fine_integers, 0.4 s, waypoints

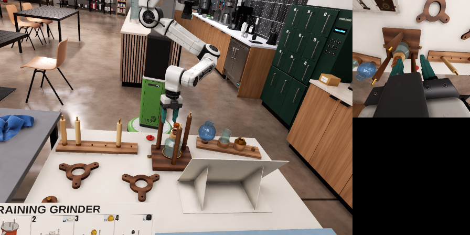R 680 200 274, 0 0 -100, 47 -88 0, 46. Base. Camera 1677 271 818, -88 -3 -47, -11 98 15
67951,20009,27426,-30454,-7621,-30,4644,0,0,0

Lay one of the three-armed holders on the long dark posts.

75367,15761,23490,-25776,-17946,-68,4644,-3,-10,-1
